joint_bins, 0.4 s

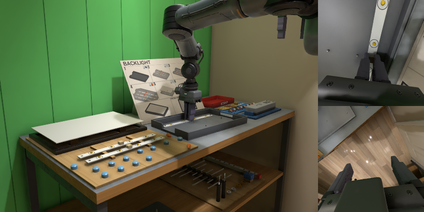R joints 149 20 -114 128 -52 42 -159, 318 -55 369, 0 0 -100, 0 -100 0, 94. L joints 80 30 -103 69 -70 -2 60, 565 237 21, 0 0 -100, 94 35 0, 13. Torso joints 603. Base. Camera -516 736 342, 93 -31 -22, -31 -95 0

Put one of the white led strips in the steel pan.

128 128 128 128 128 128 128 255 128 128 128 128 128 128 128 64 128 128 128 128
